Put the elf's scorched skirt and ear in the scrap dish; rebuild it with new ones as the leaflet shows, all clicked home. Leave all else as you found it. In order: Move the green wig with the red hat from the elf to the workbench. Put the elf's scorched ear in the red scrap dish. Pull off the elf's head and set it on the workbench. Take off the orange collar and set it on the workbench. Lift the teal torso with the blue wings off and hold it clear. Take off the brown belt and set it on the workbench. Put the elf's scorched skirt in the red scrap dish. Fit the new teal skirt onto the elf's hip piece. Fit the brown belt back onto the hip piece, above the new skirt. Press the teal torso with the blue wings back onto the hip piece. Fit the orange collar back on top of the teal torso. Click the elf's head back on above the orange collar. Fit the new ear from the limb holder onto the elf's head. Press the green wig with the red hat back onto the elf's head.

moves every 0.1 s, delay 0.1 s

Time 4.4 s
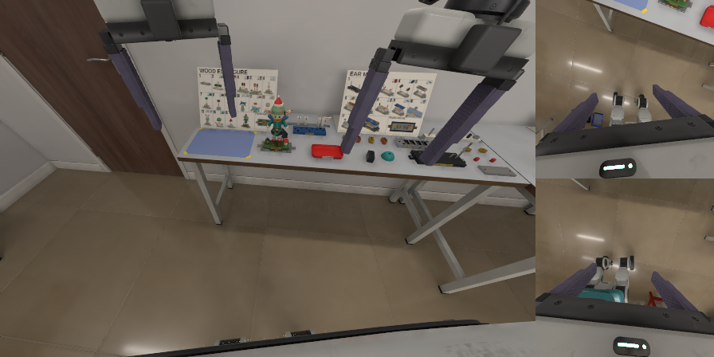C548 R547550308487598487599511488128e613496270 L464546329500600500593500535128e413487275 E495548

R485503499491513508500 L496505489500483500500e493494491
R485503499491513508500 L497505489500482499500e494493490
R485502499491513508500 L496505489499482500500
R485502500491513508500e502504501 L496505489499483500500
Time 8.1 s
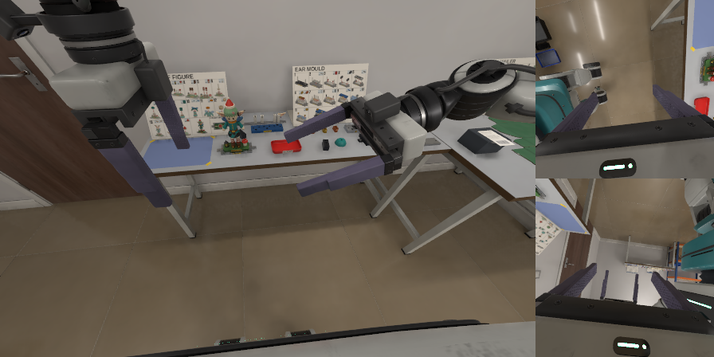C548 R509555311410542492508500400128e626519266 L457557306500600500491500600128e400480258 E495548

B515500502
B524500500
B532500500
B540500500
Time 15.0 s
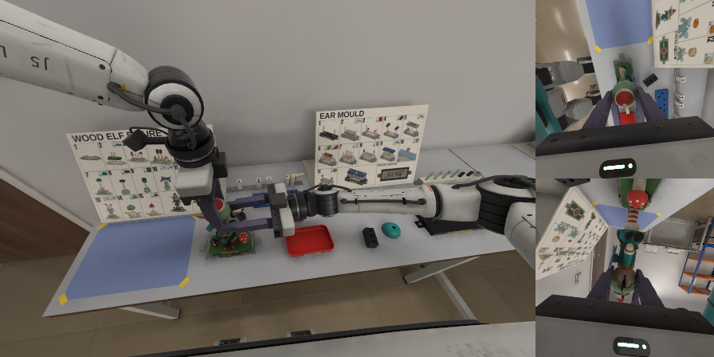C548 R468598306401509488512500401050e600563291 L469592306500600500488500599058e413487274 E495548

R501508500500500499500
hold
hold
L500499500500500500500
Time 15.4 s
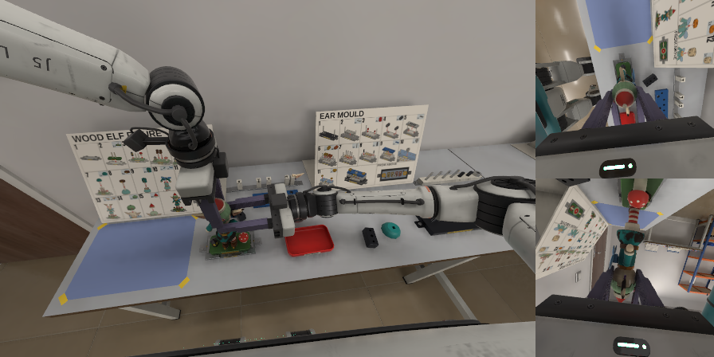C548 R468598306401507488512500401050e599563292 L469592306500600500488500599058e413487274 E495548

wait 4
L499498500
hold
hold
L499496500
L499494500
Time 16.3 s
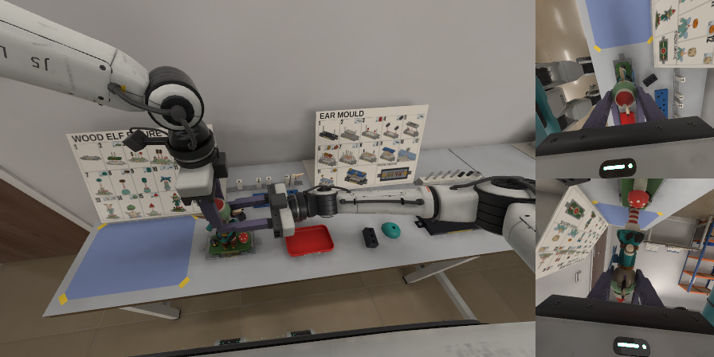C548 R468598306401507488512500401050e599563292 L469592306500600500488500599058e413486274 E495548

R500508499 L500494500
L500495500
L500494500
L499495501
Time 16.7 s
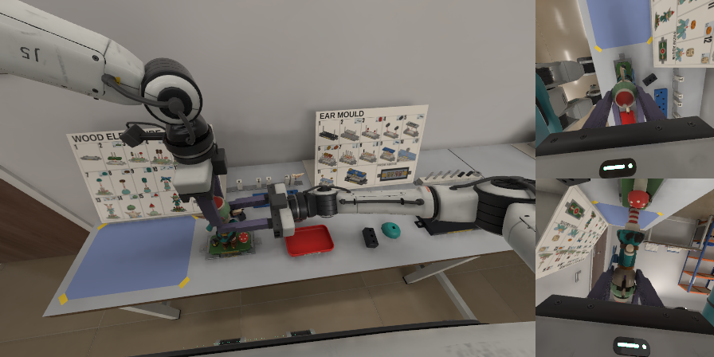C548 R468598306401507488512500401050e599563292 L469590306500600500488500599058e412486273 E495548

L499497501
hold
hold
hold
hold
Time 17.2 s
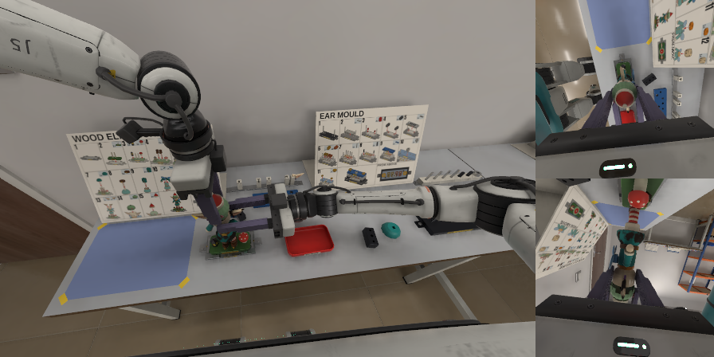C548 R468598306401507488512500401050e599563292 L469588306500600500488500599058e412485273 E495548

hold
L500501500
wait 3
R500506499 L500494501
R500504499500500498525 L498487500
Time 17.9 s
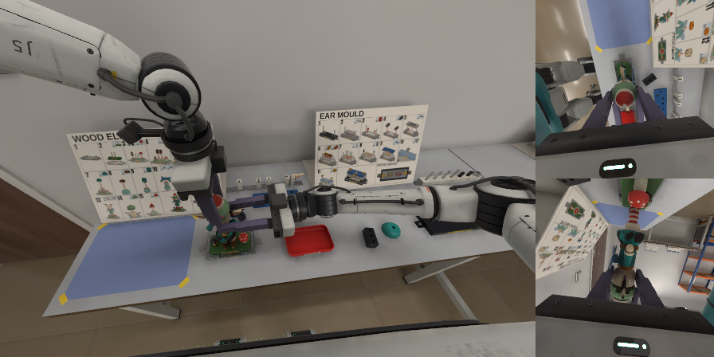C548 R468598306401507488512500401050e599563292 L469589306500600500488500599058e412485273 E495548

L489479498
L479476495
L466484492e463506480
L456495490e452519480
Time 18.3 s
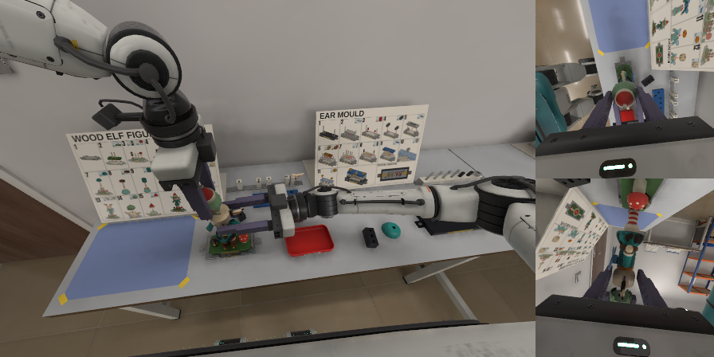C548 R468599306401508488512500401069e600563291 L465580305500600500488500599058e406484267 E495548

L450500489e449527478
R500500501500500499500 L450501489e452531475
R501500501500500496500 L451503489e456535473
R501500500501500492500 L451506489e460537471
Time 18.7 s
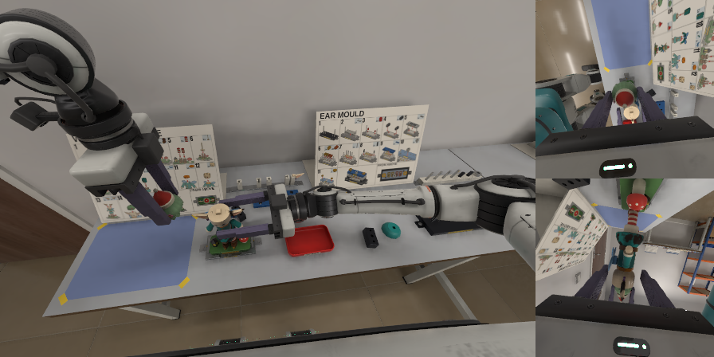C548 R468599306401509488512500401075e600562292 L444579300501600501488500599058e385494257 E495548

R501500499502500487500 L453514490e466540472
R501501500502500484500 L457523491e472539473
R502501501502500483500 L466533493e480535479
R503500500502499482500 L476541494e487529486
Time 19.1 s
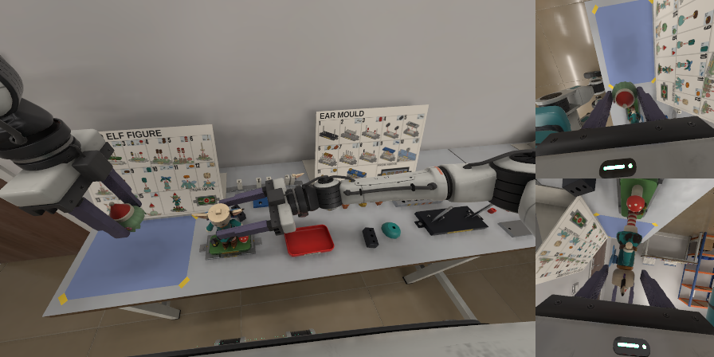C548 R468599306404526488512500401075e599549296 L424585296501600500487500599058e369512244 E495548

R504501500502499481500 L486547497e492527495
R504501501502500481500 L493549499e495524501
R504500501502500482500 L498550499
R504500501502500482500 L500550500
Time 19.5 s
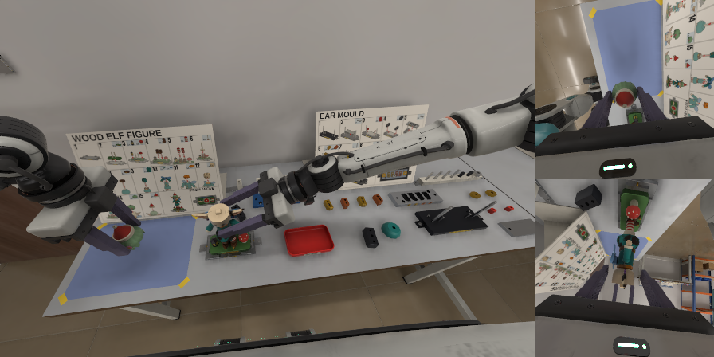C548 R470599306415551489513500401075e589523302 L417605294500600499487501599058e365524242 E495548

R505500501503500482500 L501550500e501518510
R505499500503500481500 L500548500e501521509
R505499500502500481500 L500542500e502519509
R505499501502500482500 L500534501e502515507
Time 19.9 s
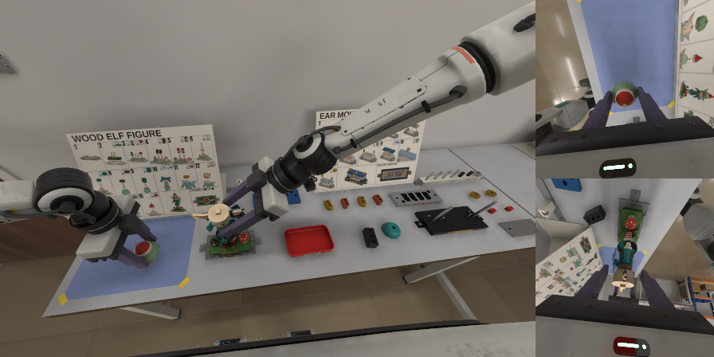C548 R472599306432573492512500401075e570498298 L417627294499600499487501599058e366532246 E495548

R506499501502499482500 L501525501e502510506
R506498501502500483500 L501516500e501505504
R503498500502500489500e477488485 L500508500
Re504503502
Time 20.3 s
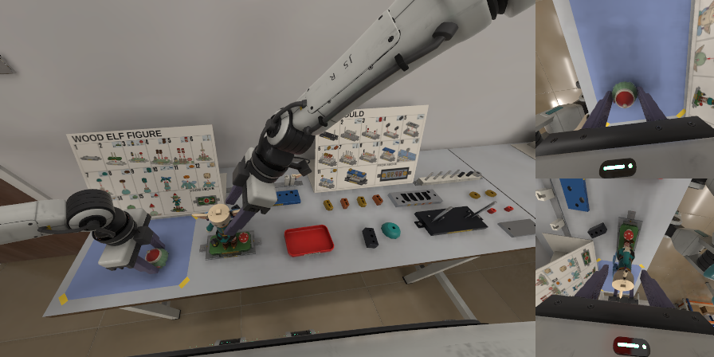C548 R475599307453588494512500401075e547482285 L417639294500600500487500599058e367537250 E495548

R501501501e515508510
Re516509511
Re515509511
Re515510510
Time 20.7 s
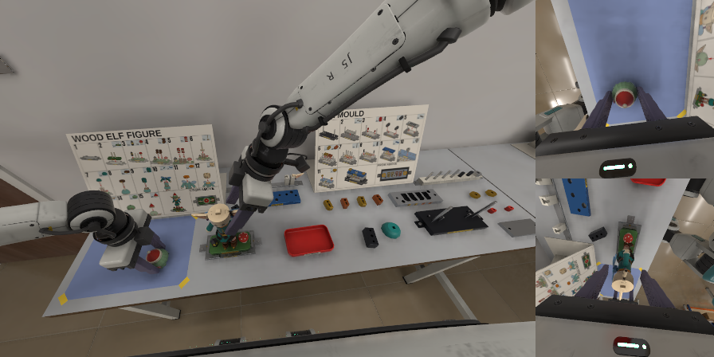C548 R475598307457590495513500401075e551483288 L417639294500600500487500599058e367537250 E495548

Re515511510
Re516512511
Re516514511
R500500500e517516511
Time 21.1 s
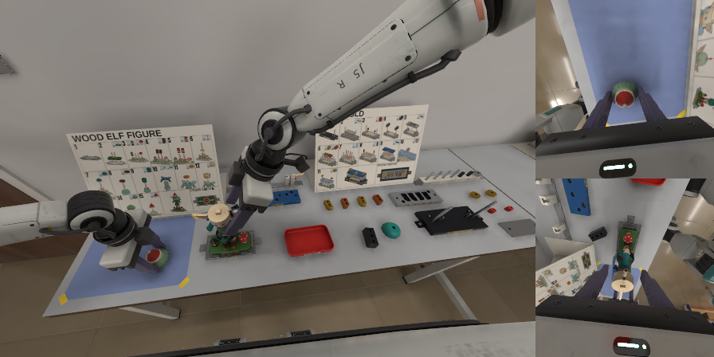C548 R475599307456590495513500401075e558488292 L417639294500600500487500599058e367537250 E495548

Re518518512
Re518521512
Re518524512
Re519528512
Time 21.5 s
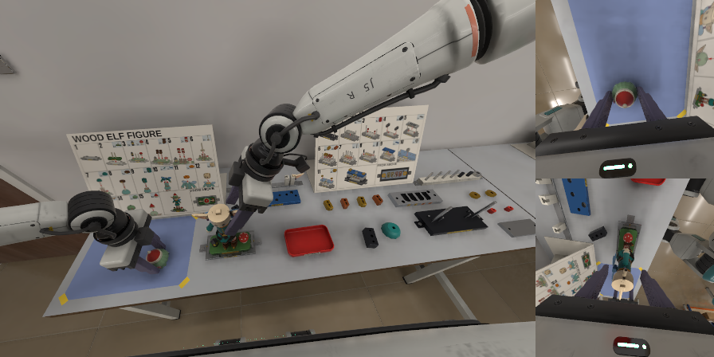C548 R475598306456590495513500401075e565496297 L417639294500600500487500599058e367537250 E495548

Re518531512
Re516533511 L500501499500500500510
R502500501501500494500e502521508 L500501499500500500508
R504499501502500487500
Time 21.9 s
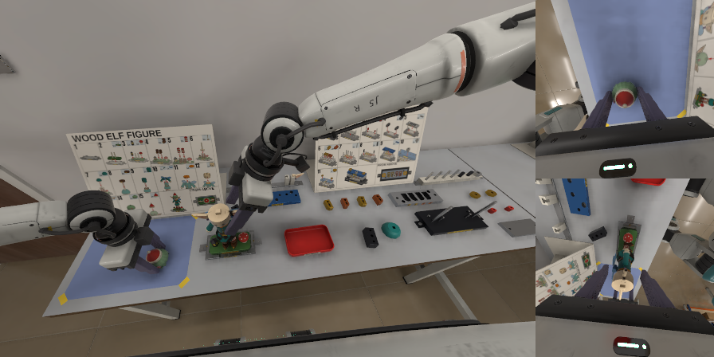C548 R475598307457590495513500401075e573509302 L417639294500600500487500599058e367537250 E495548

R505497500502500483500
R506496500502500482500
R506496501502500482500
R506497501502500483500
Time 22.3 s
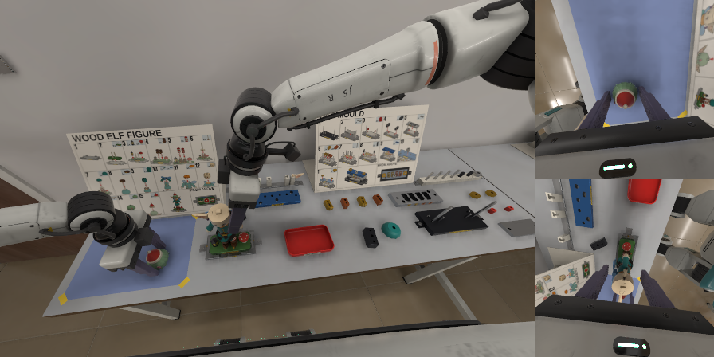C548 R477597307478598497513500401075e562506303 L417639294500600500487500599066e367537250 E495548

R505497500502500487500
R504498500501500491500
R502498500501500495500
hold
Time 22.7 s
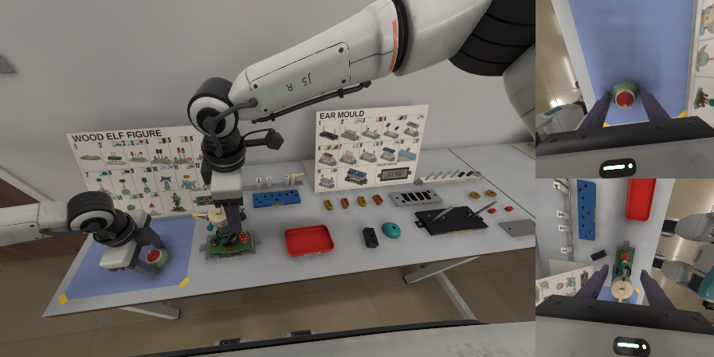C548 R479596307498600500513500401075e551502301 L417639294500600500487500599066e367537250 E495548

R500500500500500499500
hold
hold
R500501501
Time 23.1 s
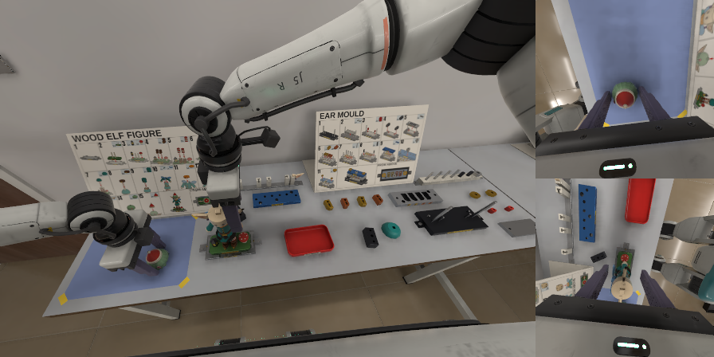C548 R479596307500600500513500401075e549502300 L417639294500600500487500599066e367537250 E495548

R500501501500500500460
R500501501500500500460
R500501500500500500460
R500500500500500500460
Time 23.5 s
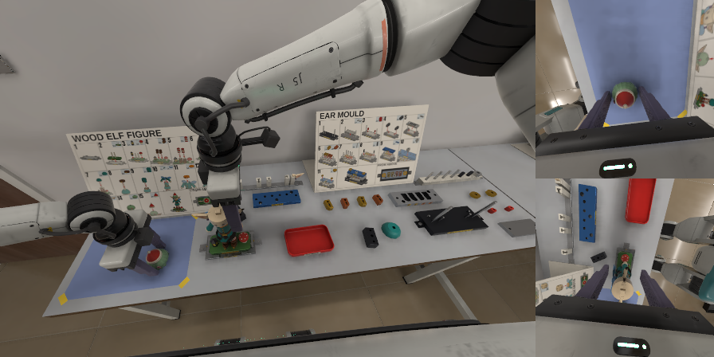C548 R479596308500600500513500401063e549502300 L417639294500600500487500599066e367537250 E495548

R500500500500500500460
R500500500500500500465
hold
hold
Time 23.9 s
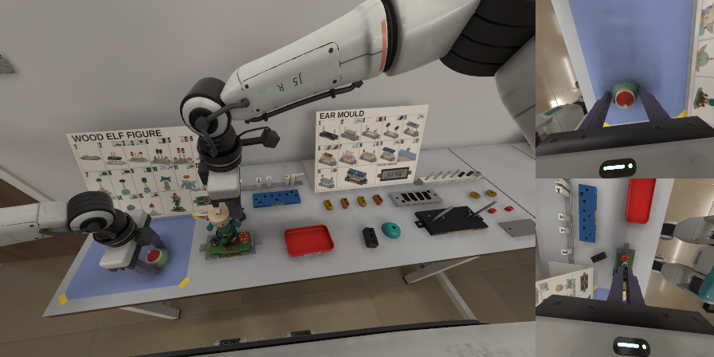C548 R479596307500600500513500401007e549502301 L417639294500600500487500599066e367537250 E495548

hold
hold
R500492500
R500485500 L500498500
R500482500 L500488500
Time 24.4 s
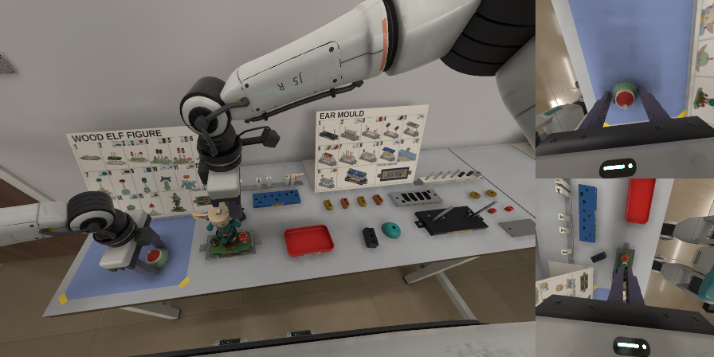C548 R479595307500600500513500401007e550502300 L417639294500600500487500599066e367537250 E495548

R500482500 L500477500
R500482500 L500464501
R501482500 L500455501
R505479500500501500500 L500451500e496486487
